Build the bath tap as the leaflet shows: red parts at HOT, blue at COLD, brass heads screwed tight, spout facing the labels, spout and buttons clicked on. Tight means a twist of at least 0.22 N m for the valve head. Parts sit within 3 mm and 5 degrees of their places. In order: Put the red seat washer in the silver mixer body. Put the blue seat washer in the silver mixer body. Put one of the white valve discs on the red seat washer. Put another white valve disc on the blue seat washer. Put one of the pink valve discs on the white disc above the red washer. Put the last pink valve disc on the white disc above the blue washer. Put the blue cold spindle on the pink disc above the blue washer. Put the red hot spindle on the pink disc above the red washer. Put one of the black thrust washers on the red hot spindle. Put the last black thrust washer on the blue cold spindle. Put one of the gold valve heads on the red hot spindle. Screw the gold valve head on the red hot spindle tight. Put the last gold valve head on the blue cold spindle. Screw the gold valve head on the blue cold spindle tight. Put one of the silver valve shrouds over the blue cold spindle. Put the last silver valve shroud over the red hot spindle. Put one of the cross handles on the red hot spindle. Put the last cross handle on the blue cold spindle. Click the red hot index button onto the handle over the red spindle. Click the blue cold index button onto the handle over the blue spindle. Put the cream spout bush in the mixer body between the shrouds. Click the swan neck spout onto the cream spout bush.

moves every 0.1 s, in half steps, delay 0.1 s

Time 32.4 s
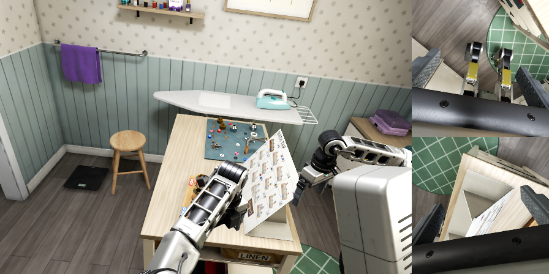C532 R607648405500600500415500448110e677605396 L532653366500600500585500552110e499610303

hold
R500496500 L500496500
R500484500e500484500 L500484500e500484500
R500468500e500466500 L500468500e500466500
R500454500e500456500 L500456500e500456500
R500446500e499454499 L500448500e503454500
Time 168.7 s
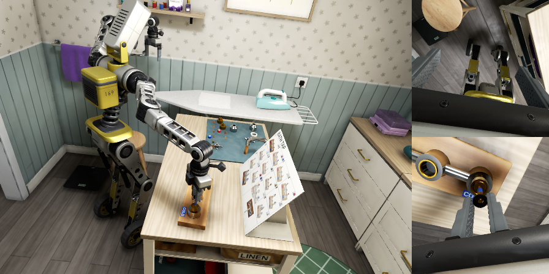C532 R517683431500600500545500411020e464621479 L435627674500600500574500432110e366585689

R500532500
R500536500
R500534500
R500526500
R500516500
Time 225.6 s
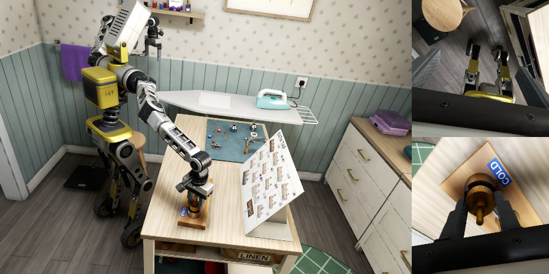C532 R517695431500600500430500571039e467622480 L435627674500600500574500432110e366585689

R500500500500614500500
R500500500500614500500
R500500500500614500500
R500500500500606500510e501496501
R500500500500566500507
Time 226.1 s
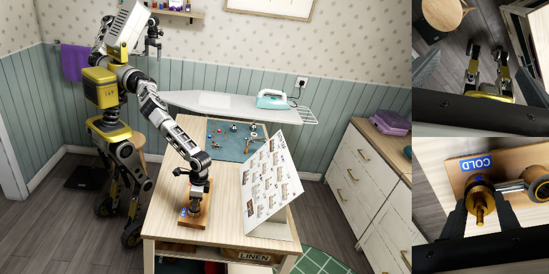C532 R517695431500600500516500599040e468620480 L435627674500600500574500433110e366585689

R500500500500524500500
hold
R500500500500492500500
R500500500500456500500
R500500500500418500500
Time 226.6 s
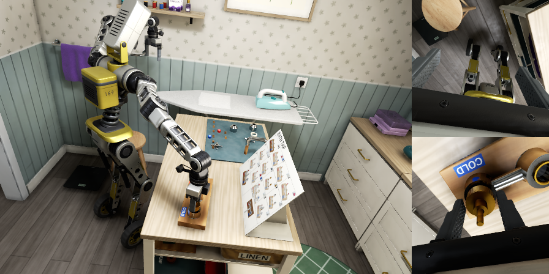C532 R517695431500600500523500597046e468620480 L435627674500600500574500433110e366585689

R500500500500400500500
R500500500500396500500
R500500500500394500500
R500500500500394500500
R500500500500396500500
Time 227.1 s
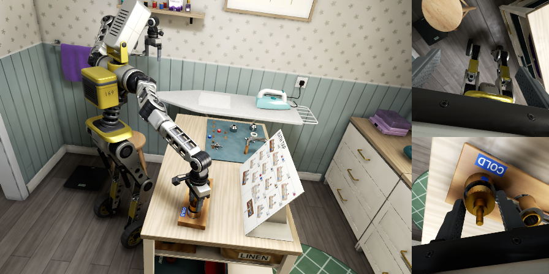C532 R517695431500600500442500581046e468621480 L435627674500600500574500432110e366585689

R500500500500396500500e490514498
R500502500500396500500
R500502500500394500500
R500500500500394500500
R500500500499396499500
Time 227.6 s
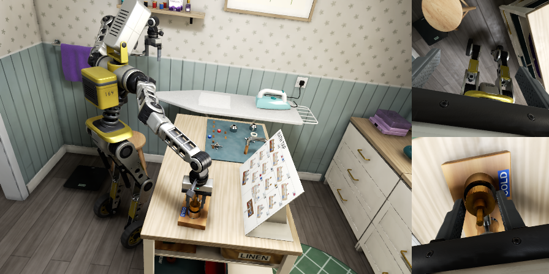C532 R517695431500600500401500488046e466624479 L435627674500600500574500432110e366585689

R500500500499396499500
R500500500500394500500
R500500500500394500500
R500500500500396500500
R500500500500396500500
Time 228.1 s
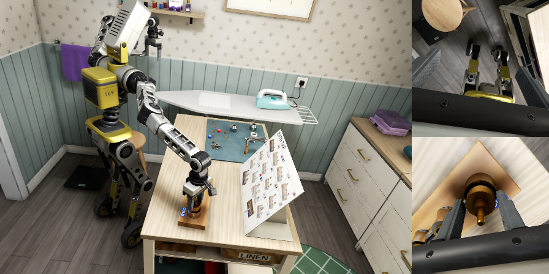C532 R517695431500600500453500412046e465625479 L435627674500600500574500432110e366585689

R500500500500394500500
R500500500500394500500
R500500500500396500500e496510498
R500500500500396500500
R500500500500396500500
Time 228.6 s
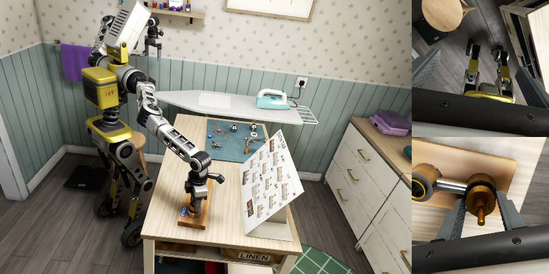C532 R517695431500600500537500407046e465626479 L435627674500600500574500432110e366585689

R500500500500394500500
R500500500500394500500
R500500500500396500500
R500500500500396500500
R500500500500394500500
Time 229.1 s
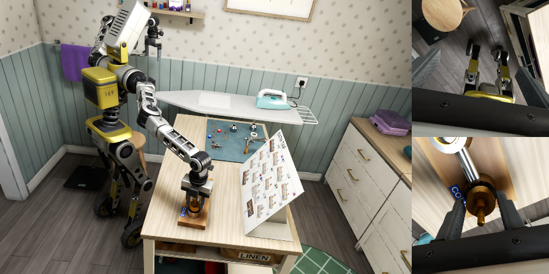C532 R517695431500600500599500488046e465627479 L435627674500600500574500432110e366585689

R500500500500402500500e500510500
R500500500500438500500
hold
hold
R500500500500500500488
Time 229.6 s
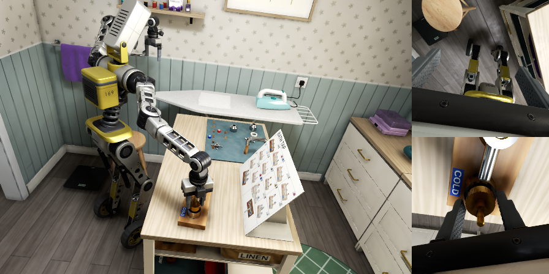C532 R517695431500600500594500534046e464628479 L435627674500600500574500433110e366585689

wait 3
R500500500500500500495
hold
hold
R500500500500546500500
R500500500500594500500
R500500500500612500500
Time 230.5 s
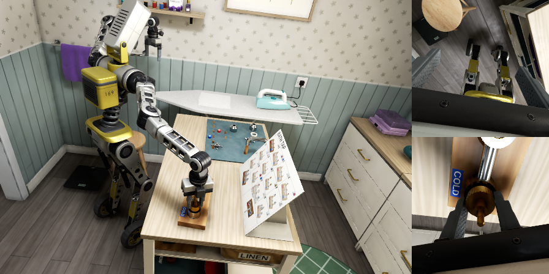C532 R517695431500600500599500512039e464628479 L435627674500600500574500433110e366585689

R500500500500612500500
R500500500500614500500
R500500500500614500500e500498500
R500500500500612500500
R500500500501612501500
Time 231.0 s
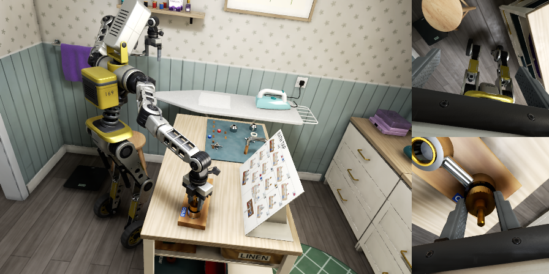C532 R517695431500600500561500421039e465626479 L435627674500600500574500433110e366586689

R500500500501614501500
R500500500500614500500e501500499
R500500500500614500500
R500500500500614500500
R500500500500614500500
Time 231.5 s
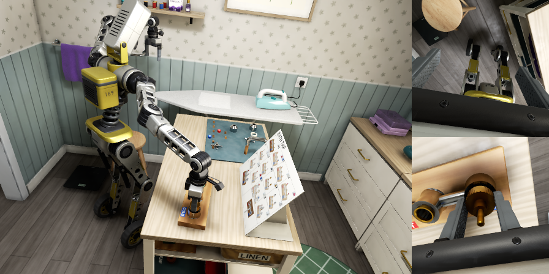C532 R517695431500600500462500407039e466625479 L435627674500600500574500432110e366585689

R500500500500614500500
R500500500500612500500
R500500500500612500500
R500500500500614500500e499496501
R500500500500614500500
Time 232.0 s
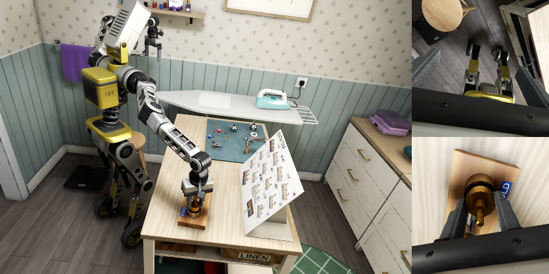C532 R517695431500600500401500486039e466624480 L435627674500600500574500432110e366585689

R500500500500614500500
R500500500500612500500
R501500501500612500500
R501500501500614500500
R501500501500614500500e501496501
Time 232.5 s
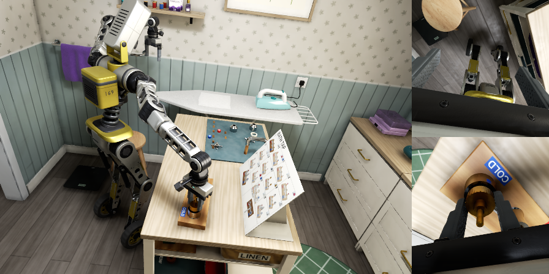C532 R517695431500600500438500578039e467621480 L435627674500600500574500433110e366585689

R500500500500614500500
R500500500500612500500
R500500500500606500510
R500500500500568500507
R500500500
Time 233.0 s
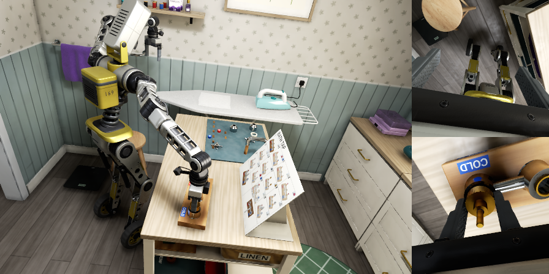C532 R517695431500600500531500595049e469620480 L435627674500600500574500433110e366585689

hold
R500500500500492500500
R500500500500454500500
R500500500500412500500
R500500500500392500500
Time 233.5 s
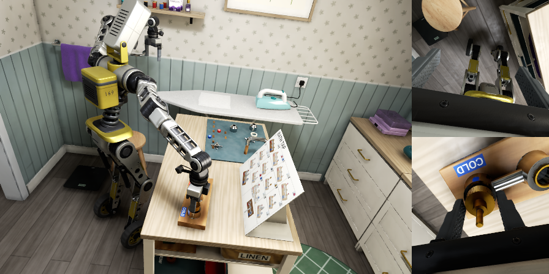C532 R517695431500600500513500599046e468620480 L435627674500600500574500432110e366585689

R500500500500388500500e493514496
R500500500500386500500
R499500499500386500500
R500500500500386500500
R500500500500388500500
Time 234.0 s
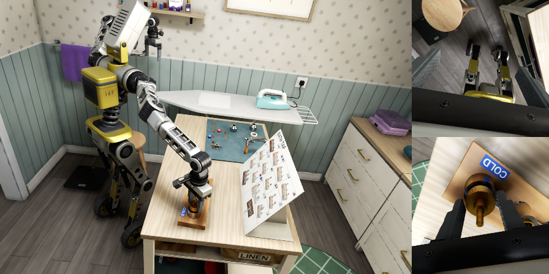C532 R517695431500600500421500562046e467623480 L435627674500600500574500432110e366585689

R500500500500388500500
R500500500500386500500
R500500500500386500500
R500500500500388500500e493512498
R500500500500388500500
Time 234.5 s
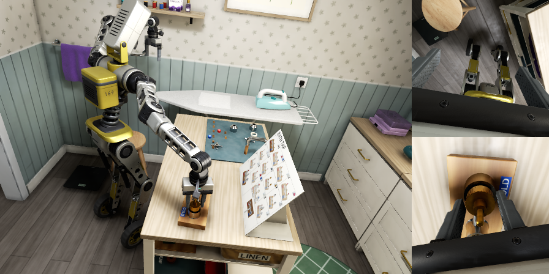C532 R517695431500600500407500463046e466624479 L435627674500600500574500432110e366585689

R500500500500388500500
R500500500500386500500
R500500500501386499500
R500500500501388499500
R500500500500388500500
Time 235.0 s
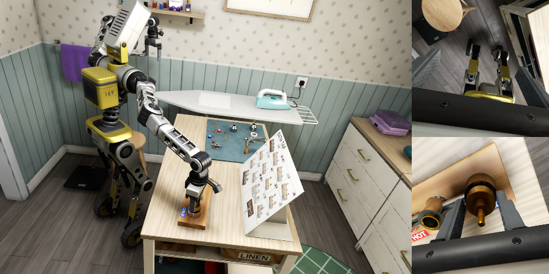C532 R517695431500600500485500401046e465626479 L435627674500600500574500432110e366585689

R500500500500386500500
R500500500500386500500
R500500500499388499500e494510500 Le500500500
R500500500499388499500
R500500500500386500500
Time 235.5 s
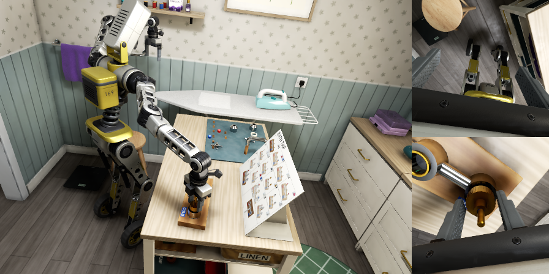C532 R517695431500600500570500429046e465627479 L435627674500600500574500432110e366585689

R500500500500386500500
R501502501500388500500
R500500500500396500500
R500500500500432500500
hold
